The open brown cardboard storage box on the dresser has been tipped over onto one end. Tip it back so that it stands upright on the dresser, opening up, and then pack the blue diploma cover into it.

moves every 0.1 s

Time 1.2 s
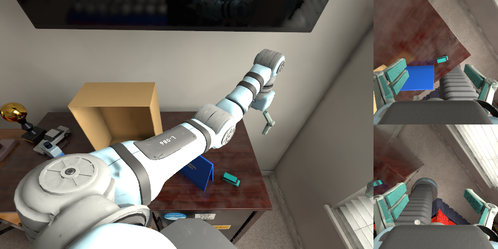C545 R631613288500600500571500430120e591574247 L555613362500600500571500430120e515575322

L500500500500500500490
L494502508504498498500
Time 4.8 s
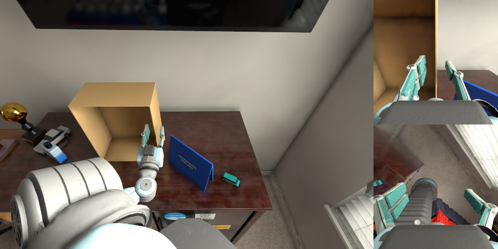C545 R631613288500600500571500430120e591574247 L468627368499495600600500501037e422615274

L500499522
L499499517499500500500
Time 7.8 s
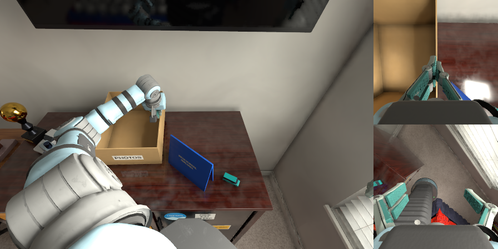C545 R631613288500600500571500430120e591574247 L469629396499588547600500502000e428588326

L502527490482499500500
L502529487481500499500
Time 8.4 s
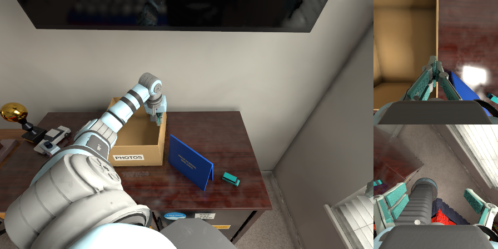C545 R631613288500600500571500430120e591574248 L469637393501597523600499502000e437593329

hold
L500500500
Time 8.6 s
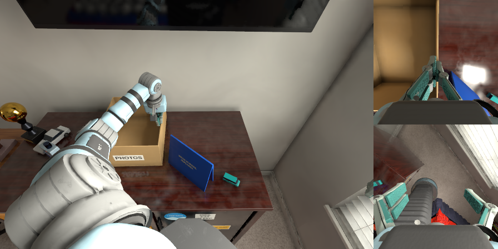C545 R631613288500600500571500430120e591574247 L469638392501597523600499502000e438593328

L501499498500500500524
L505489492498495498500
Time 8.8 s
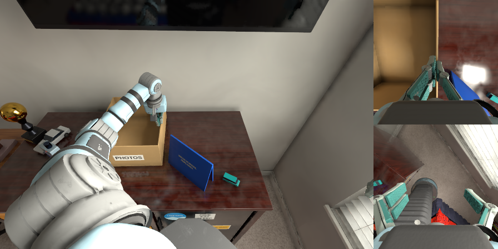C545 R631613288500600500571500430120e591574247 L469637392501597522600498503006e438593329

L511475485495489495540
L515470480493486493533
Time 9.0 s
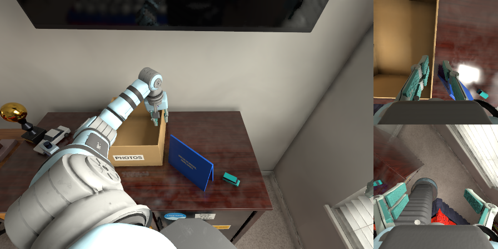C545 R631613288500600500571500430120e591574247 L472631388503598519599494513042e438591329

L518473476491485492532
L520481474490484492500
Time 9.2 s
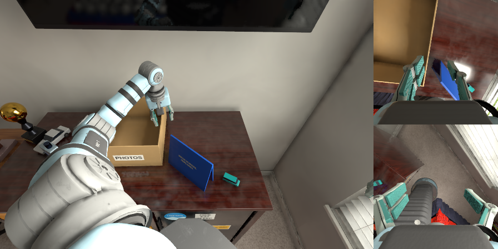C545 R631613288500600500571500430120e591574247 L475627384506599515597491522054e437589330

L521487472490484492500
L523492470491485492500
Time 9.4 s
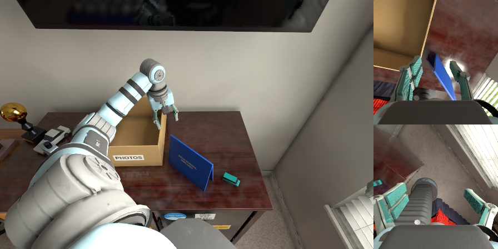C545 R631613288500600500571500430120e591574247 L481623377511599509592486537064e437589331

L525496468491485492500
L527500467490485492500
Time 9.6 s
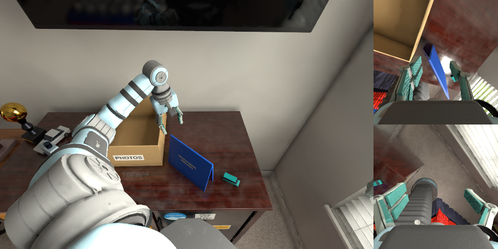C545 R631613288500600500571500430120e591574247 L486623370515599505586484548064e437590330

L529503465490485491500
L531506463490484491500
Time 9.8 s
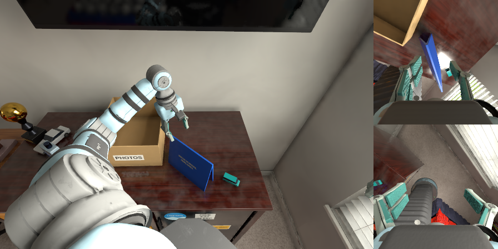C545 R631613288500600500571500430120e591574247 L493624363521598501579482558064e437592329

L533507463490485491500
L528507469491488493500
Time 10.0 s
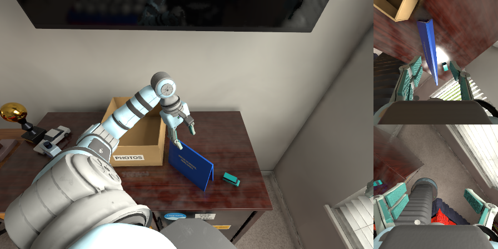C545 R631613288500600500571500430120e591574247 L498625357525597498573482566064e439595327

L520505479494492495500
L511503488496496497500
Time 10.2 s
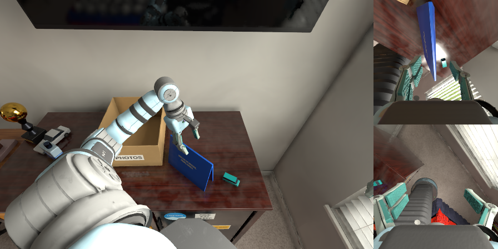C545 R631613288500600500571500430120e590574247 L503627352529596496567483572064e440599326

hold
hold
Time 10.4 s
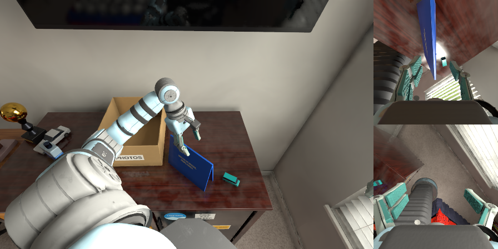C545 R631613288500600500571500430120e591574247 L503627351530595495567483573064e441599325

hold
L500516500500500500497
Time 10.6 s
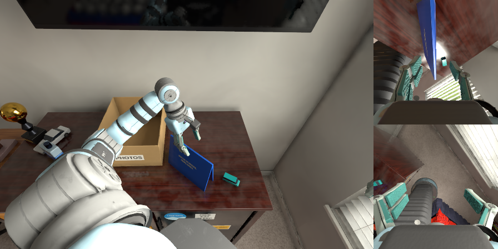C545 R631613288500600500571500430120e591574247 L503627351530595495567483573064e441599325

L501531500500500500487
L500534499
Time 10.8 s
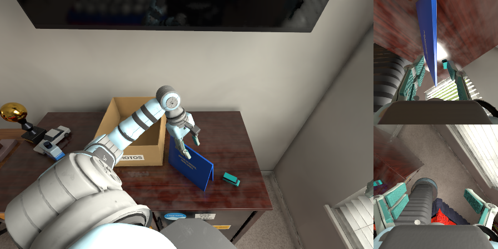C545 R631613288500600500571500430120e591574247 L504633351530595494567483572052e441602323

L499529500500500500491
L499523500
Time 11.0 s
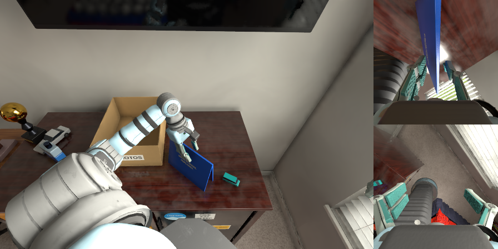C545 R631613288500600500571500430120e591574247 L503640351530595494567484572044e441605320

L500518499
L500510499
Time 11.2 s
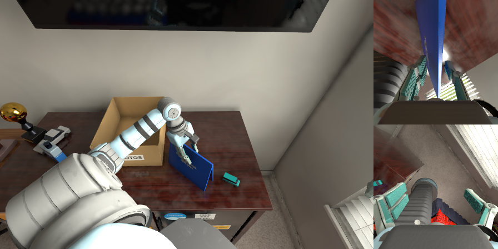C545 R631613288500600500571500430120e591574247 L503644351530595494567484572043e441607319

L500503500501499500500
hold
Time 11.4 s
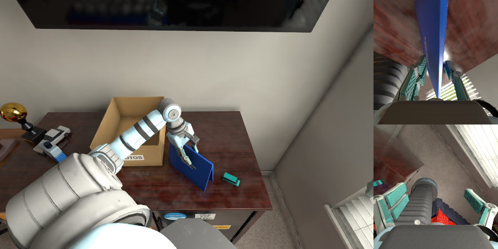C545 R631613288500600500571500430120e591574247 L503645351530595494567483573043e441607318

L500500500500500500460
L500500499500500500460
